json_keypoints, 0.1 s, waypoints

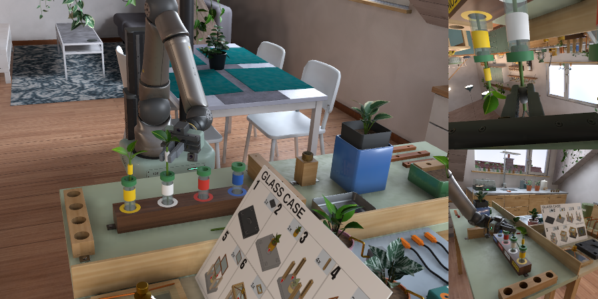R 549 -86 184, 76 -64 -13, 64 77 0, 12. Camera 1649 -369 711, -85 34 -41, 35 93 4
{"arm": {"points": [458.3, -9.5, 199.0, 539.1, -98.2, 183.6, 559.7, -73.7, 183.5]}}

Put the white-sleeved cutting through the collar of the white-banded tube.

{"arm": {"points": [458.2, -9.8, 178.8, 539.0, -98.5, 163.0, 559.4, -74.2, 162.9]}}
